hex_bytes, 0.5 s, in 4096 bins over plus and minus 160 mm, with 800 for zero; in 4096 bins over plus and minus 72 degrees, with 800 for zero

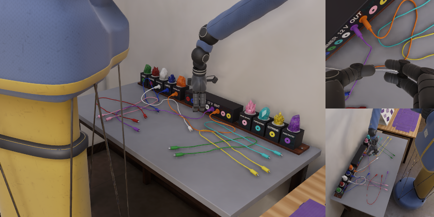R 176 632 1440, 3 99 16, 4 16 -99, 18, tips 0 -21 158, 15 19 160, -15 20 160. Base. Camera 723, 1 41 91, 100 -2 0

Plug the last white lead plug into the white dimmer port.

77091B7FB7AA75C366E20800800800800800800800800800800800800
